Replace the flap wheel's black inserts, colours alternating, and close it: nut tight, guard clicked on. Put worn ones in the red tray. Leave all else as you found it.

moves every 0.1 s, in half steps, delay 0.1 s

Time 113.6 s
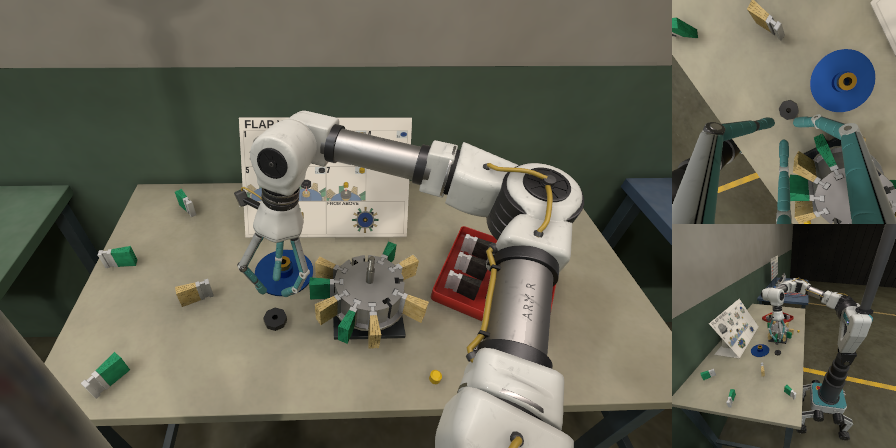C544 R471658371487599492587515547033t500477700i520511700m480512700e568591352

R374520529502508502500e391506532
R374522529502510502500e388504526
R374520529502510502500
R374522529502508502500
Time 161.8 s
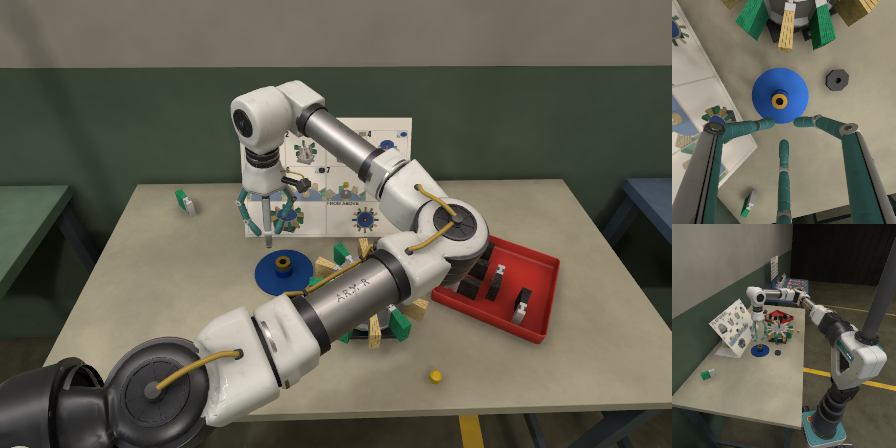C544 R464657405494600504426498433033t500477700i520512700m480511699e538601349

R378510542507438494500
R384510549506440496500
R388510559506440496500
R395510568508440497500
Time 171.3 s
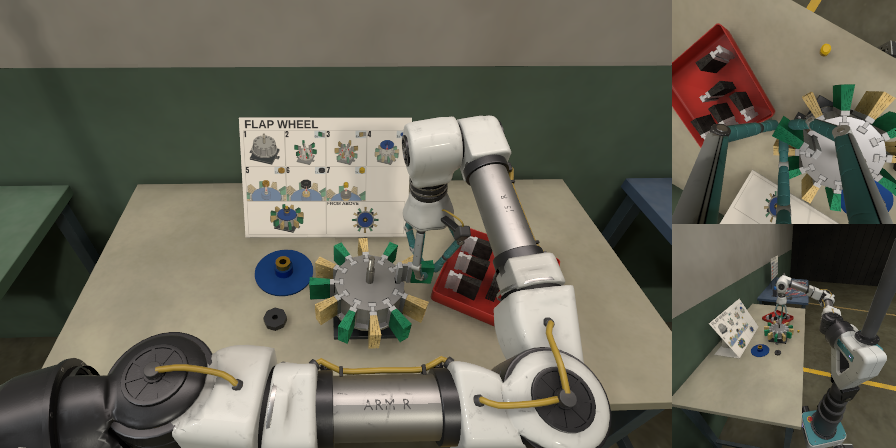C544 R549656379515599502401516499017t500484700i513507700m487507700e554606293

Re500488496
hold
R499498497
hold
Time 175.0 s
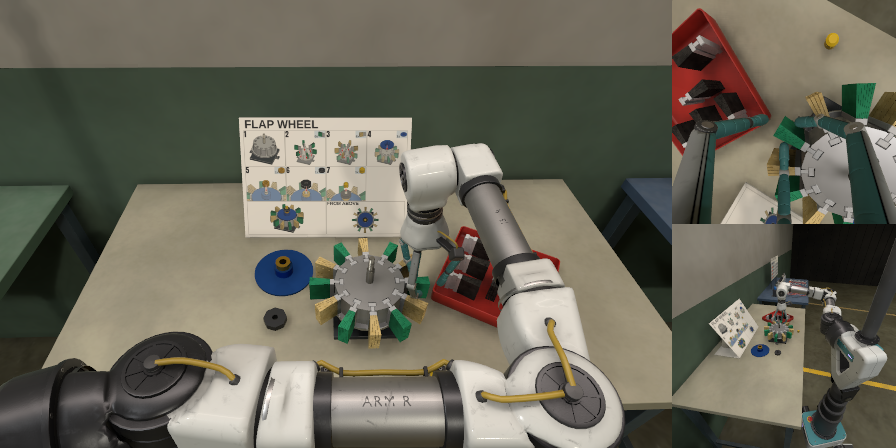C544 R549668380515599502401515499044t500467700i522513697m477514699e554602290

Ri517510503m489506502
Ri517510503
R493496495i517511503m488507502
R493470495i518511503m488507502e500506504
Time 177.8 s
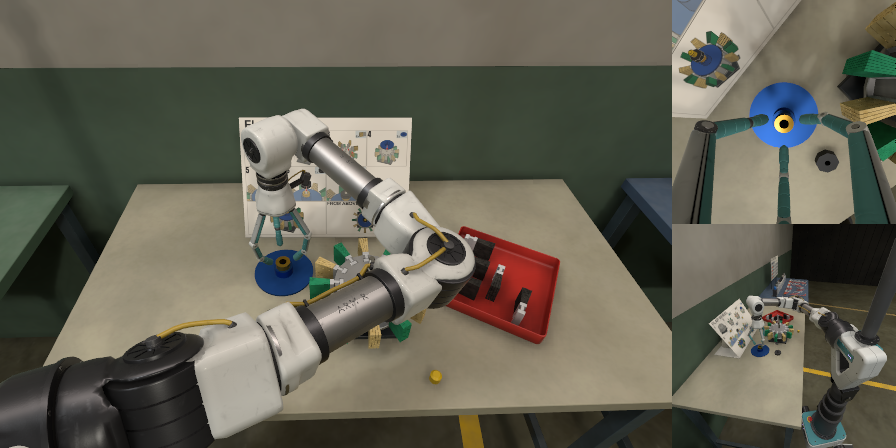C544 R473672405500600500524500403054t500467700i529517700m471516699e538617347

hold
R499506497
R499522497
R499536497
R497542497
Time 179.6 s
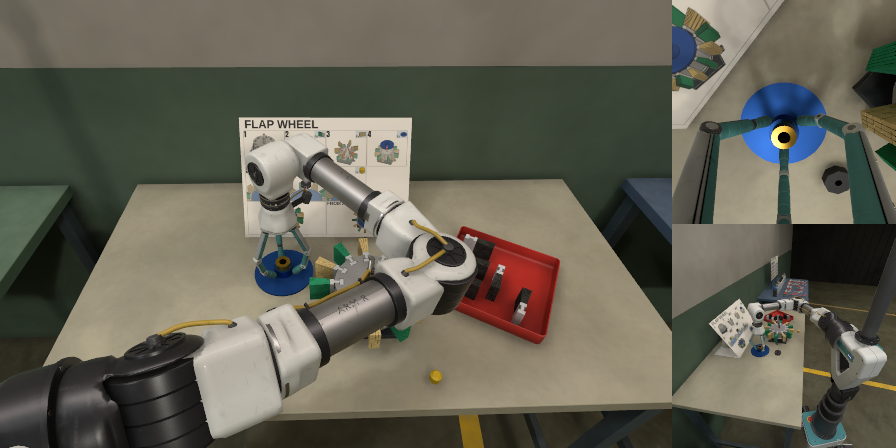C544 R473685405500600500524500403043t500472700i524514700m475515699e539618346

Rt500504499i495497499m504498499
Rt500511496i486492495m512493496
R499494497t500517494i479488492m520488493
R499470497t500515495i481489493m518490494
R499440497t500515496i480487493m519489494
R498418499t500516496i479486492m521488493
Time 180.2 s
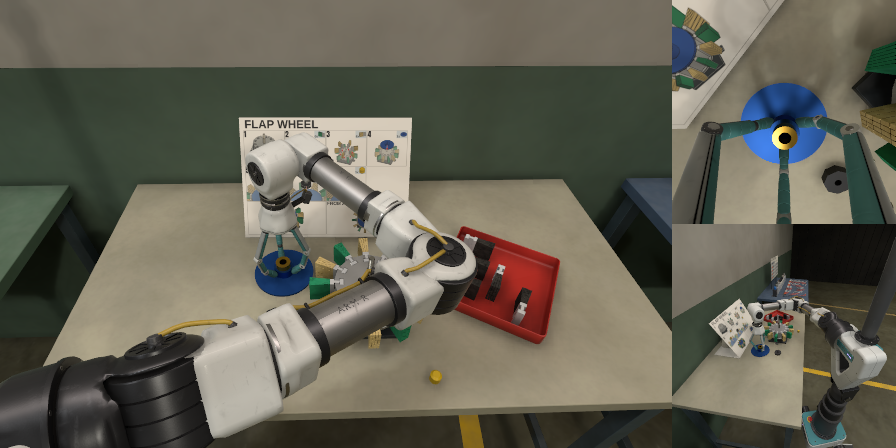C544 R473684405500600500524500403037t500477699i521513699m478513699e539618346

R496410499i479485492
R497412497
R500412496i480486492m520489493
R505412493t500515496i480487493m519490494
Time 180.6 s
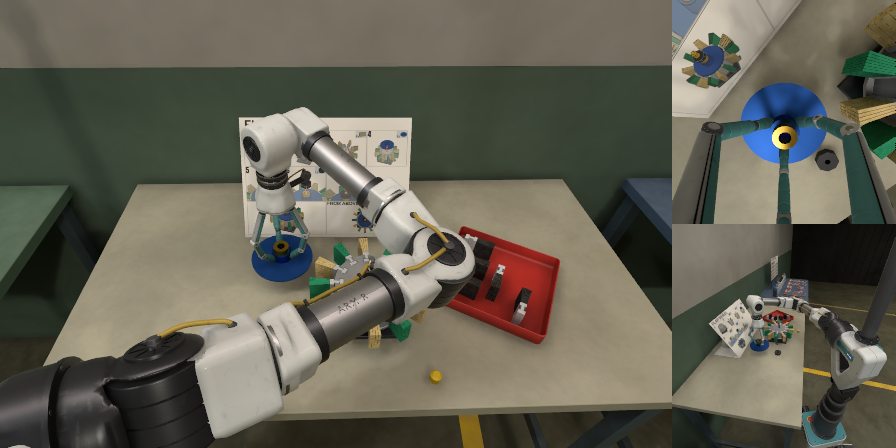C544 R473670405500600500524500403036t500476699i521512699m478513699e538617348

R515410489
R543412474i481488493
R570416459t500514496m518490494
R590420447
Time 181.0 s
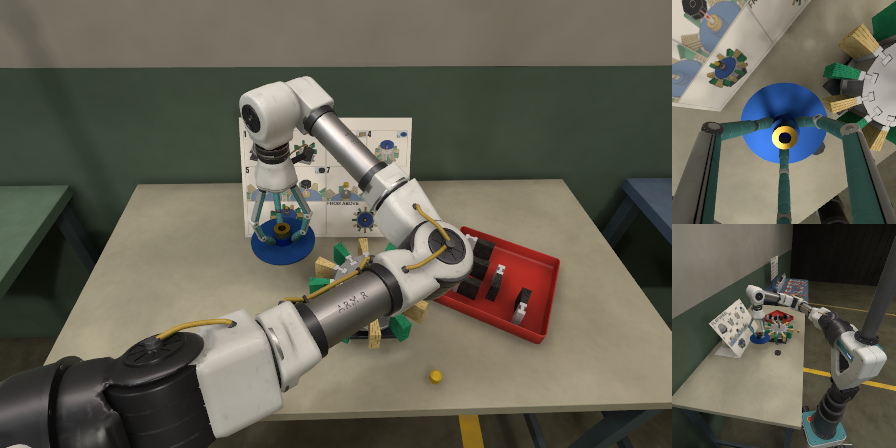C544 R475656404500600500524500403036t500476699i521512699m478513699e538614348

R596424443
R601436441
R604448438i480487493m519490494
R609468436e529400350
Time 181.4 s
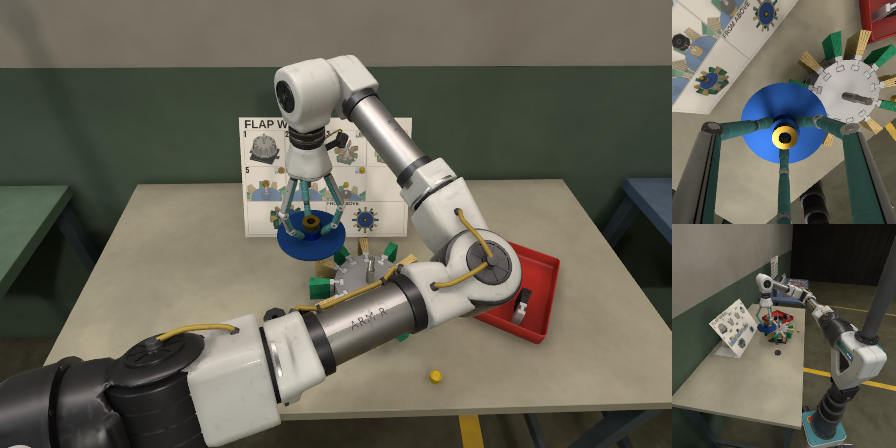C544 R491643395500600500524500403036t500476699i521512699m478513699e547602331

R609484436e516402347
R603498440e504424364
R590506447
R559506465
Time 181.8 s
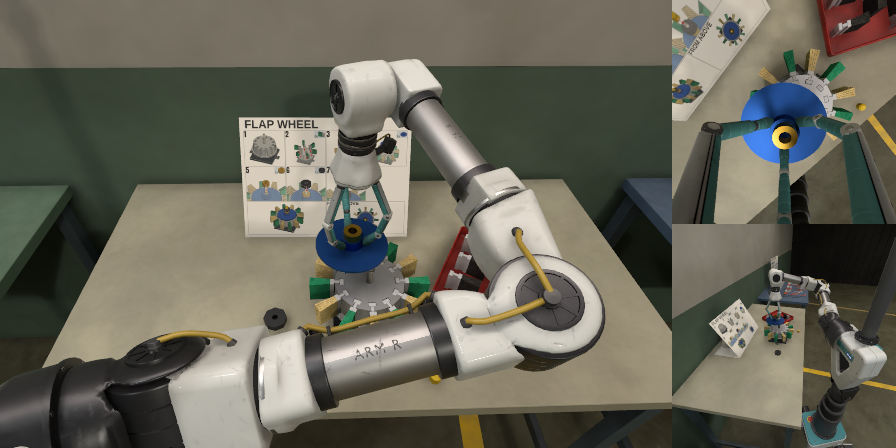C544 R514639383500600500524500403036t500476699i521512699m478513699e551586304

hold
hold
hold
hold
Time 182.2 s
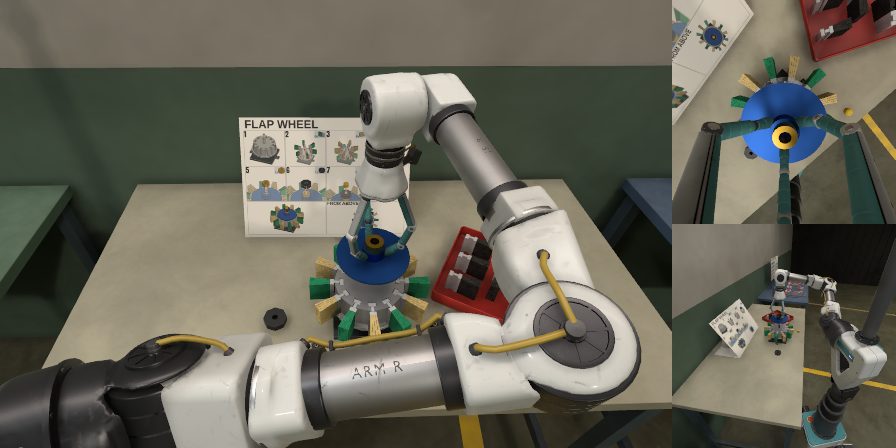C544 R521640379500600500524500403036t500476699i521512700m478513699e551583296

hold
hold
R496500499498500499500
R496504499496500500500
R496506499
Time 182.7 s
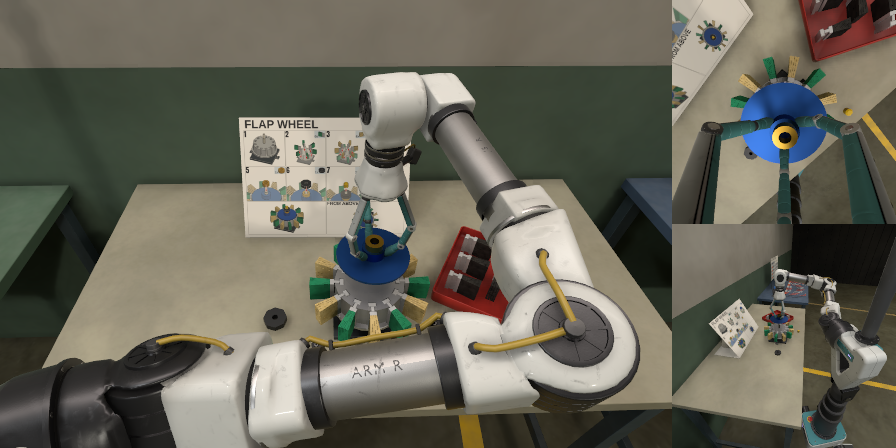C544 R521640379500600500524500403036t500476699i521512700m478513699e551583296

R498506499
R498504499
R497504497
R497502497
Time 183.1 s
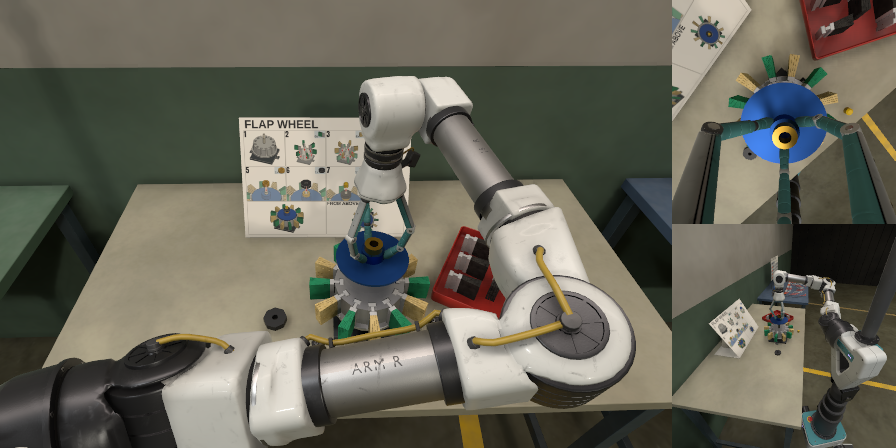C544 R521642379500600498524498403036t500476699i521512700m478513699e551583297

hold
hold
hold
R499510497
R499524497
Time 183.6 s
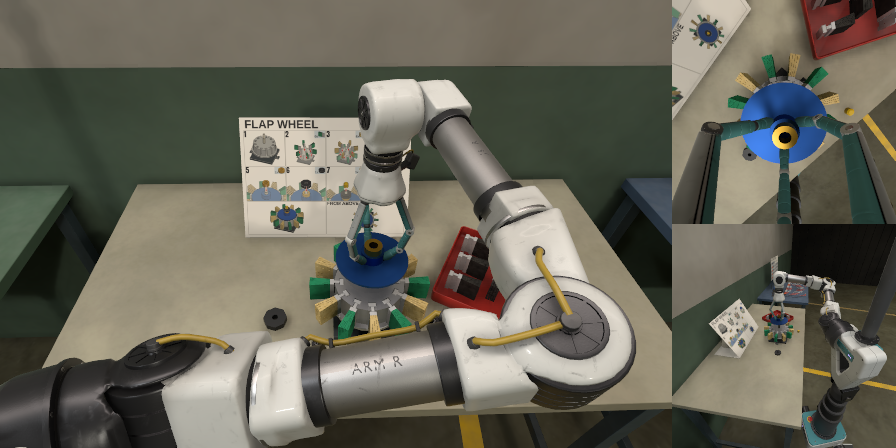C544 R521643379500600498524498403036t500476699i521512700m478513699e551583297

R497536497
R497536497
R497538497
R499538497
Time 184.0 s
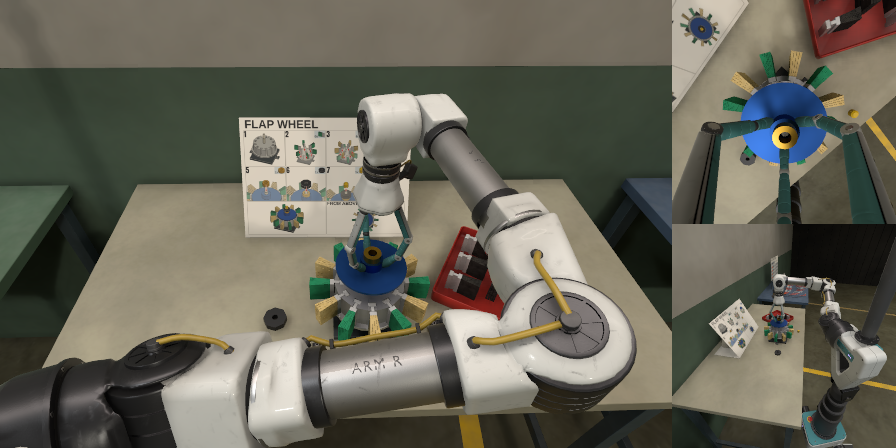C544 R521649379500600498524498403036t500476699i521512700m478513699e551584297

R499538497
R499536497
R497528497
R497518497
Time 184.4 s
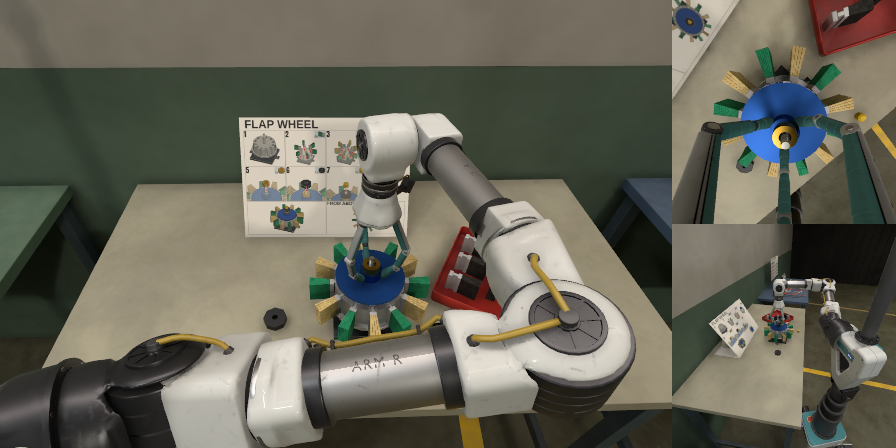C544 R521656379500600498524498403036t500476699i521512700m478513699e551584296

hold
hold
hold
R499498497t500507499i490494497m509495498
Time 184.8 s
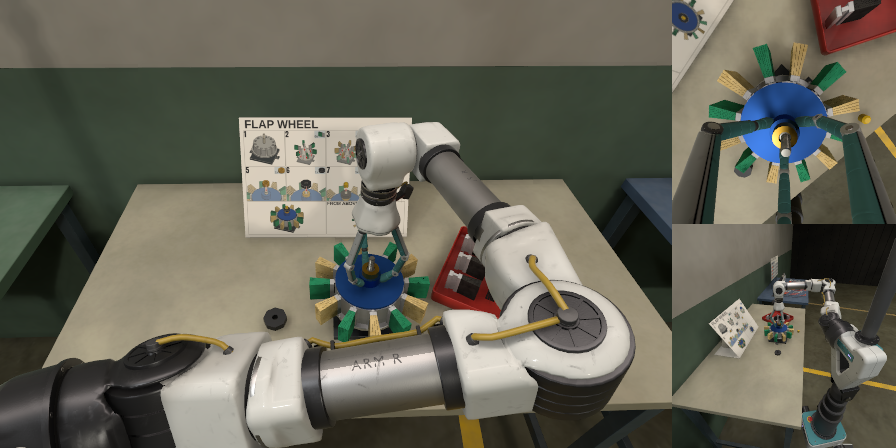C544 R521660379500600498524498403036t500476699i521512699m478513699e551584296

Rt500501500i500500501m500500501
Rt500499500i501500500m499500500
Rt500499500i501501500m499501500
Rt500498499i501501499m499501499
Rt500497500i502501500m498501500
Rt500493500i505503500m495503500
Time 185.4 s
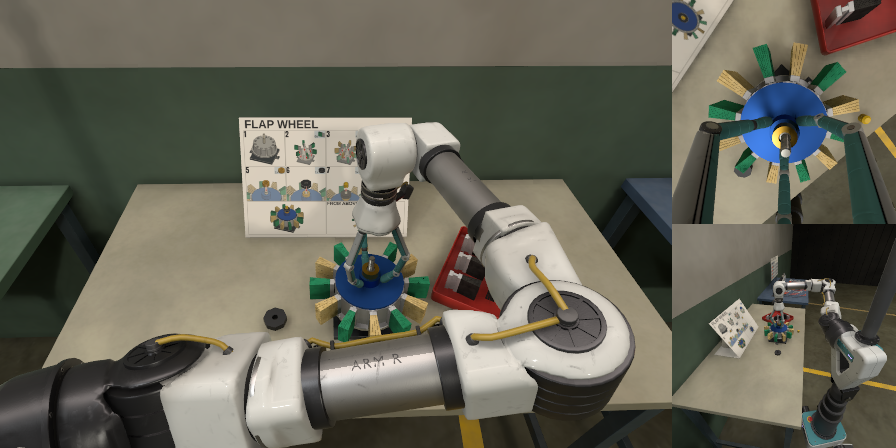C544 R521660379500600498524498403042t500473699i523514700m476515699e551584296

Rt500495501m496502500
hold
Rt500499500
R499482497
R499452497
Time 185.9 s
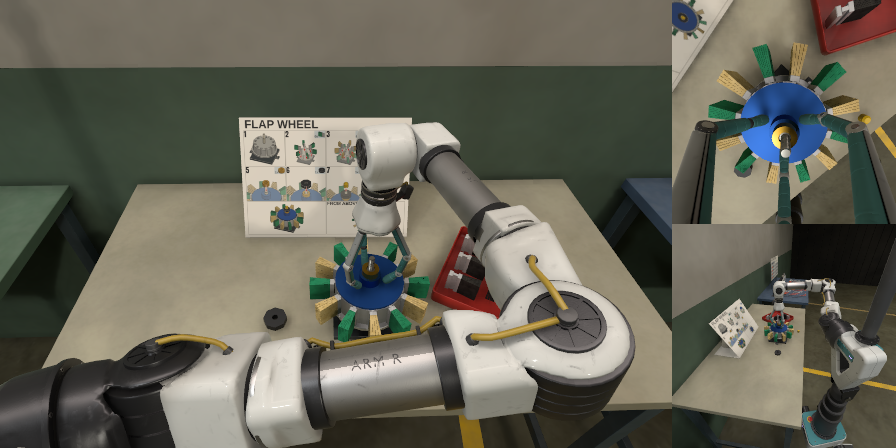C544 R521660379500600498524498403052t500468700i528516700m472517699e551584296

R499426497e499498502
R497412497e500502506
R481418494500484500500
R454432490500458500500
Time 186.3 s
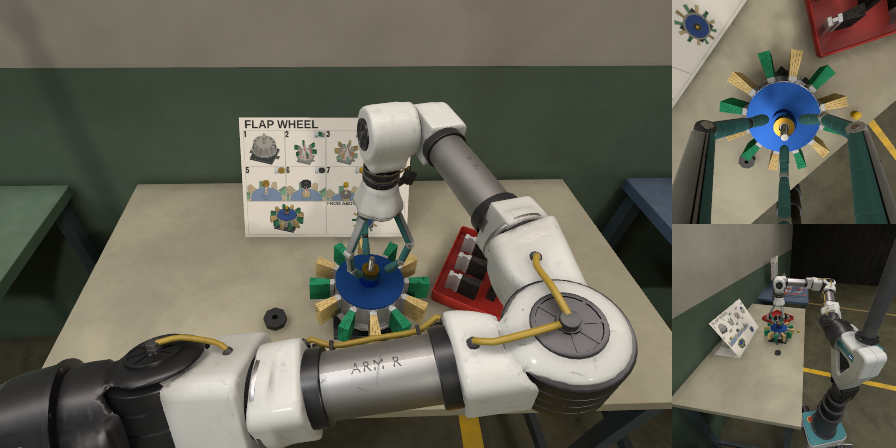C544 R521652379500600498524498403053t500467699i528516700m472517699e551584296

R426456486500428500500
R408480483500404500500
R400502480500392500500e500510537
R399518479500386500500e502514539
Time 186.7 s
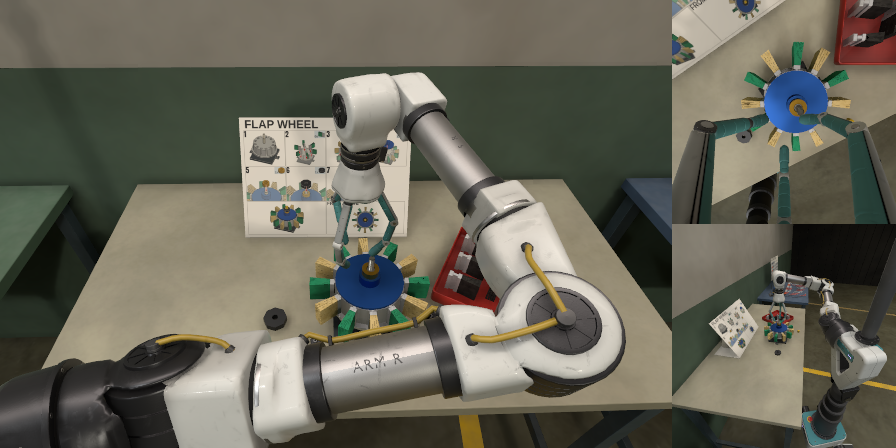C544 R510641377501600499558499419053t500467699i528516700m472517699e551586302

R400532480499386502500
R404542481501386503500
R406548482500386504500
R407548480499386502500
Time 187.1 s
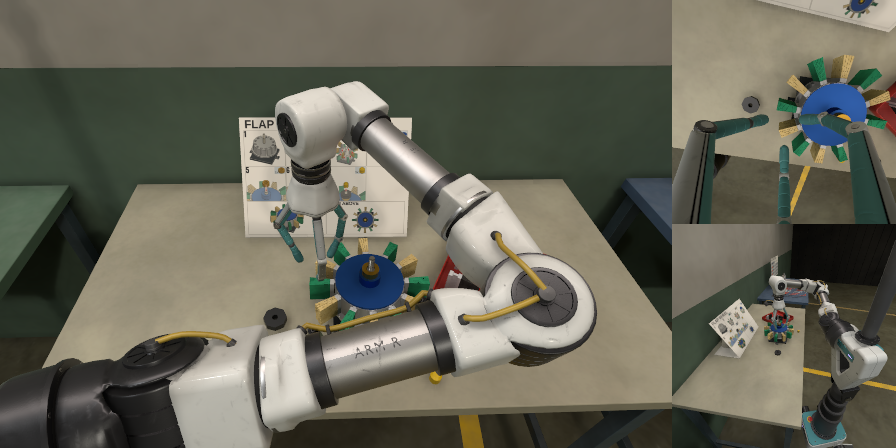C544 R493646374501600500597498477053t500467699i528516700m472517699e551590311

R410552482499390502500
R416558484499396502500
R437568486499420502500
R461580489499454502500
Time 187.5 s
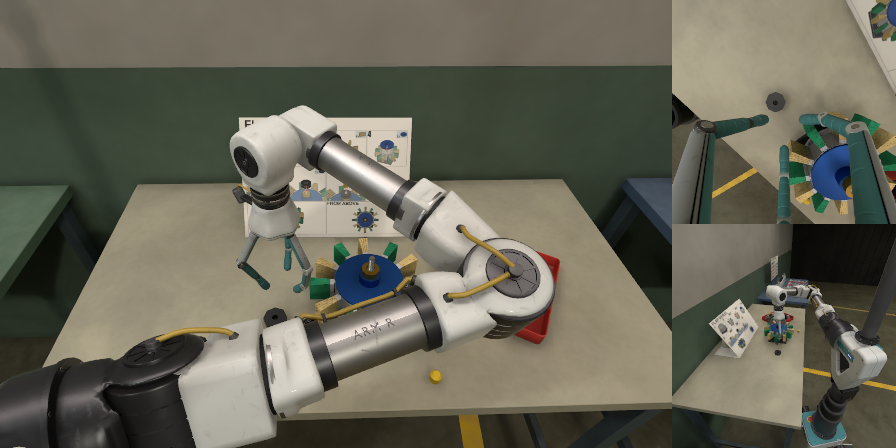C544 R477656372501600500589499545053t500467699i528516700m472517699e549598324

R483590493
R495596496
R499578497
R499544497
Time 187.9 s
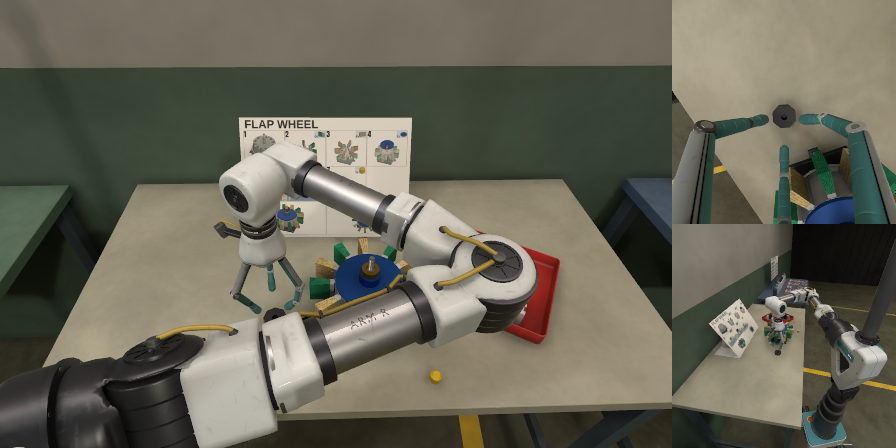C544 R472672370501600499578500562053t500467699i528516700m472517699e548601327

hold
hold
hold
R496514499500490500500t500498500i502501499m498501500
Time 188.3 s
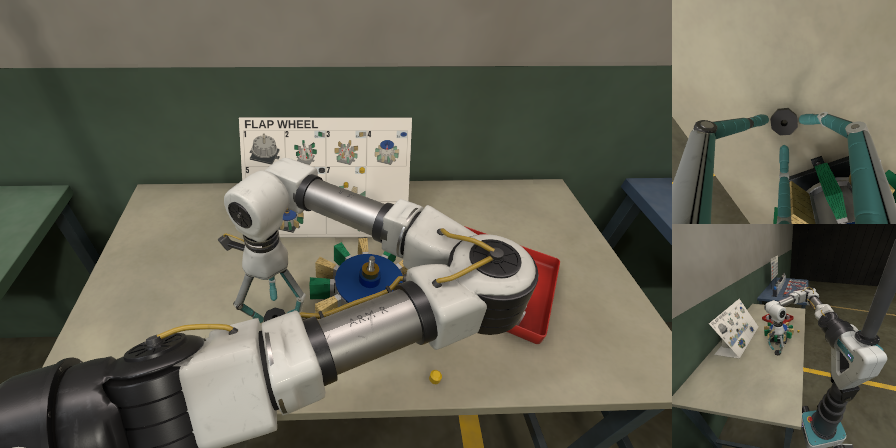C544 R472678370500600500578500562053t500467699i528516700m472517699e548600327

R496532499500482500500
R496544499500484500500i502501500
R499542497
R499526497
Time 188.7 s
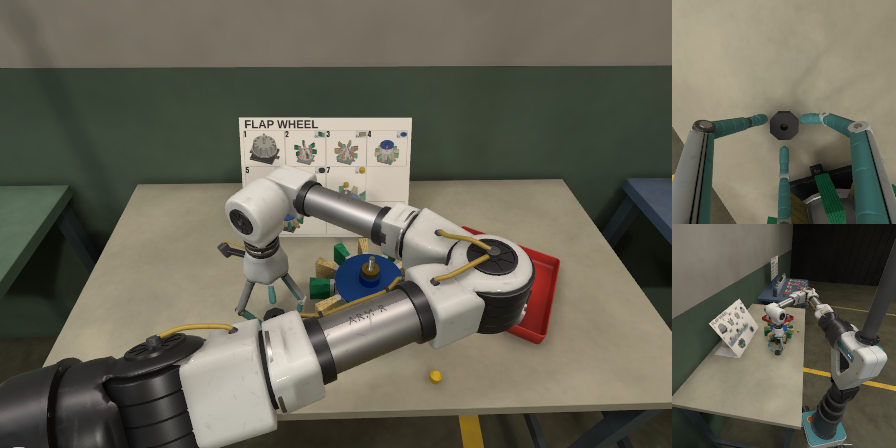C544 R472682371500600499574500567056t500465699i530517699m470518699e548601328

hold
hold
hold
Rt500502500i498498500m502498500
Rt500504500i496497500m504497500
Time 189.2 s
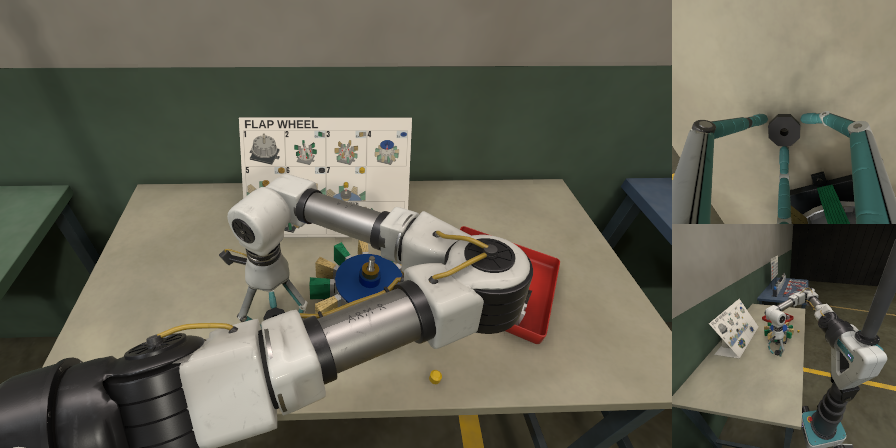C544 R472687370500600499573500568057t500465699i530518700m470518699e548602328

Rt500504500i496498500
Rt500504500i495498500m504498500
Rt500504500i496498500m504498500
Rt500506499i492495498m507496498
Rt500518495i477486492m523487492
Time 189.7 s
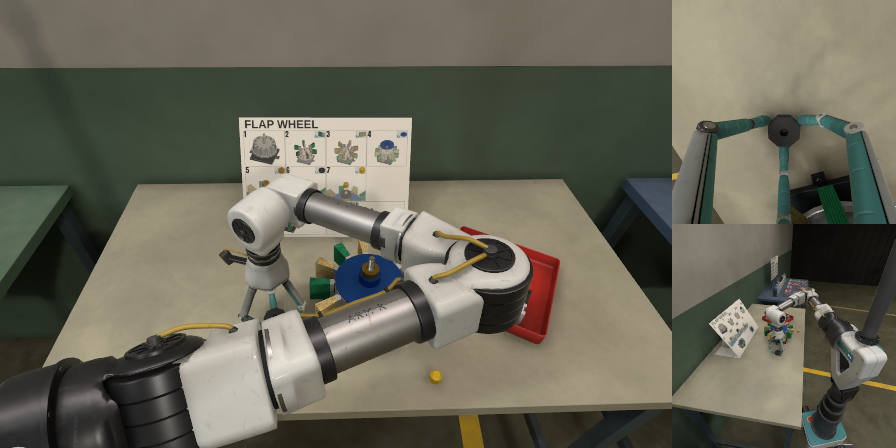C544 R472687371500600499573500568046t500471699i526515700m475514699e548602328

Rt500529490i464479484m536479485
R496494499t500526492i467482487m533481487
R496472499t500522493i470484488m530482488
R496446499502500501500t500520494i471485489m528482489
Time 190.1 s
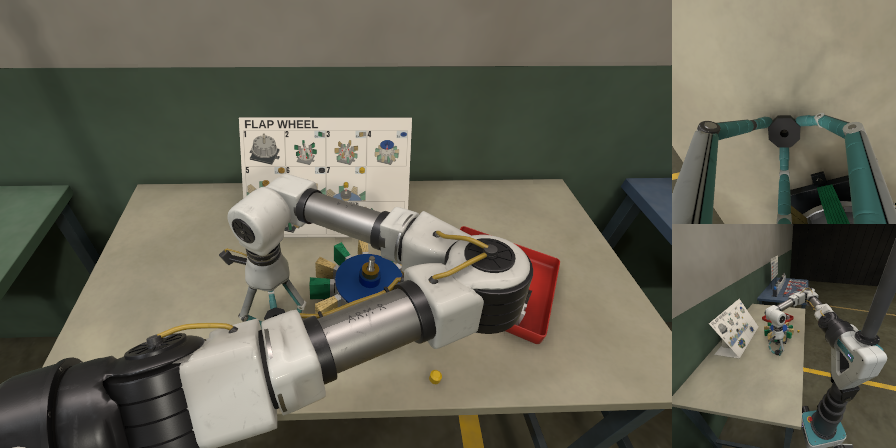C544 R472687371500600499573500568041t500474698i524513699m477514699e548602328

R499426497t500519495i473486490m527483490
R503418497500498500500
R515410500500486500500t500518495m526484491e506484474
R533402504500474500500i474486491
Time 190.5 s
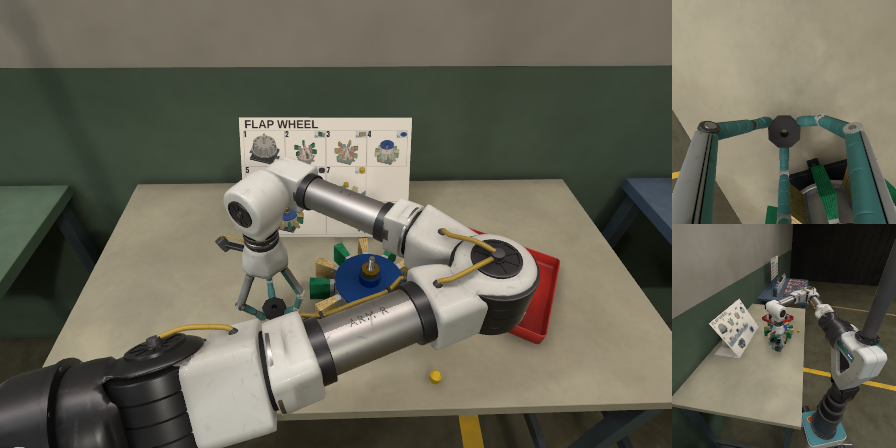C544 R472675371500600500573500569041t500474698i523514699m476514699e549600326

R553400506500464500500
R570402508500458500500
R584412512498454499500
R592420513498454499500
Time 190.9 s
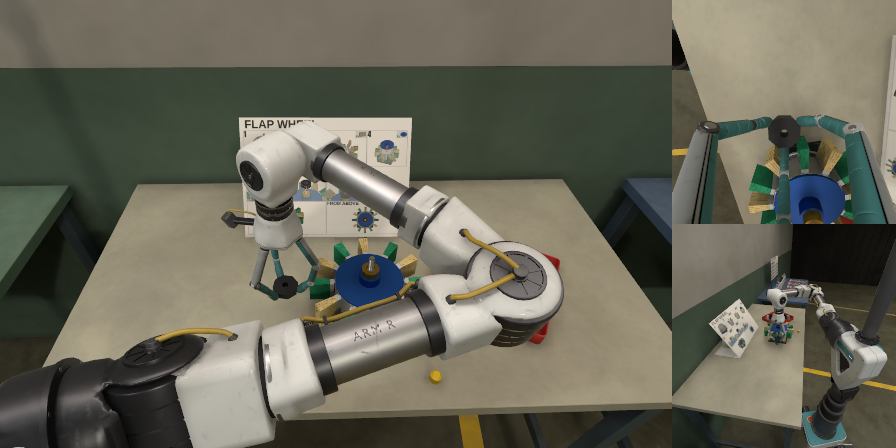C544 R480658372500600500558500582041t500474698i523514699m476514699e550595318

R597428515500452500500
R604434515501452498500i474487491m527484490e505482439
R607446517501452498500e504490448
R610460516501454498500e502496456
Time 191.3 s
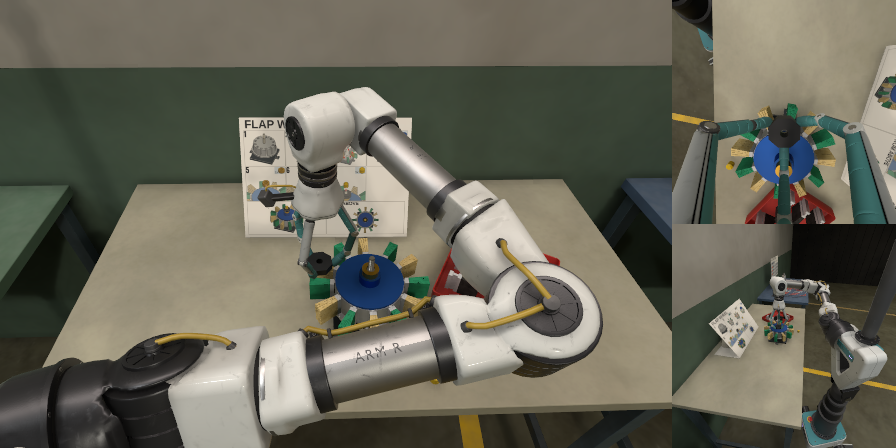C544 R498645375499600500531500595041t500474698i523514699m476514699e552589306

R606482516501458498500
R592502513501466498500
R560508507501478498500
R527504502
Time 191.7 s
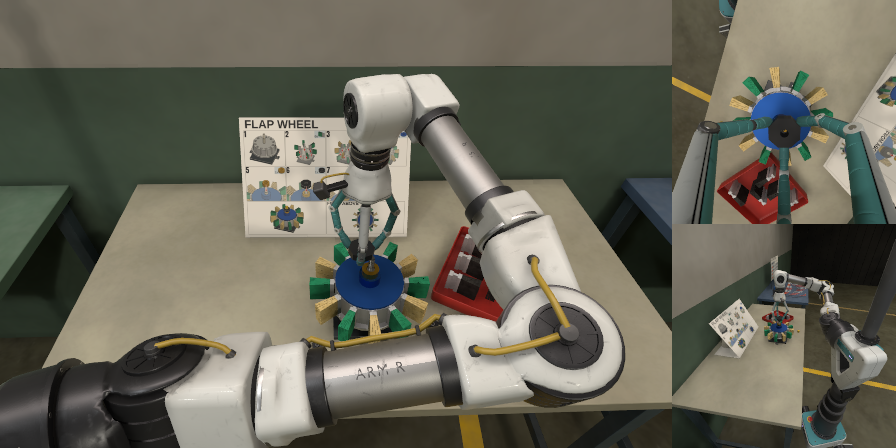C544 R517641378499600500506500600041t500474698i523514699m476514699e552588299

R504498500501496498500
hold
hold
R497502497501500498500t500517495i473488491m526484490
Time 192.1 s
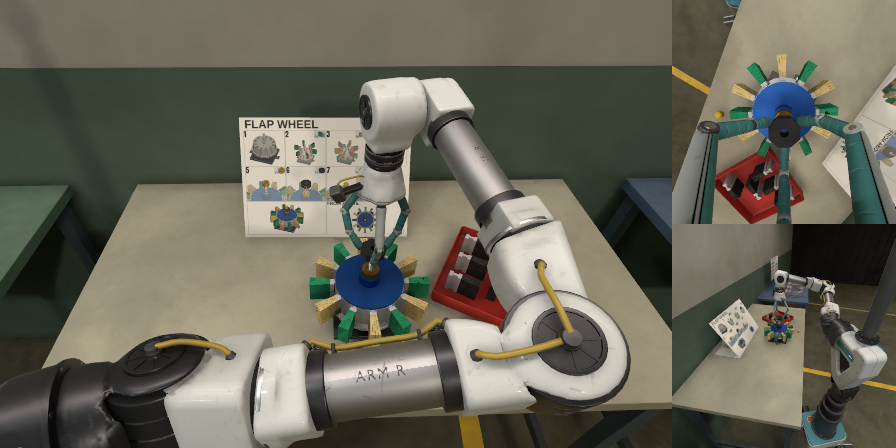C544 R521642379500600500501500600041t500474698i523514699m476514699e552588297

R496504494
R496508494503500499500
R498508495
R497508497m528484490
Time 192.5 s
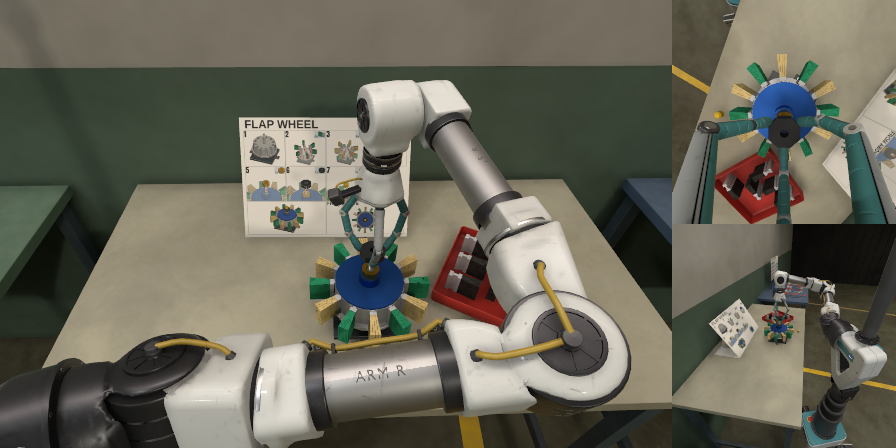C544 R521643379500600500501500600041t500474698i523514699m476514699e552588297

R497506497
hold
R499500497
hold
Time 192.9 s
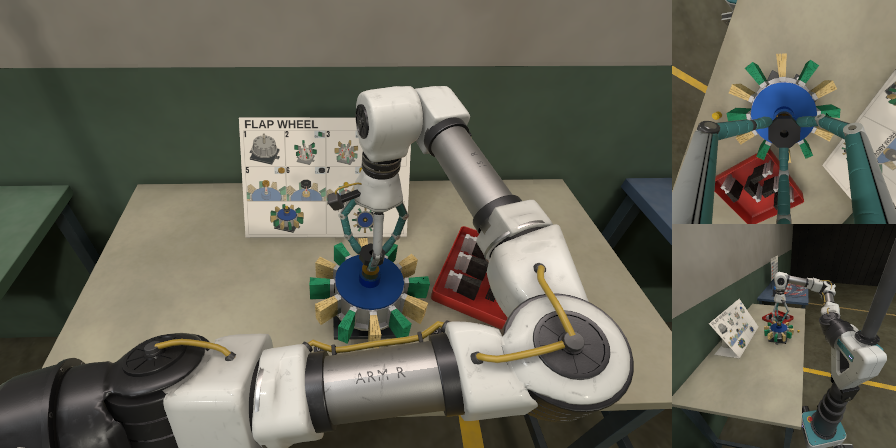C544 R521645379500600501501499600041t500474698i523514699m476514699e552588296

hold
hold
R497506497
R497514497
R499520497
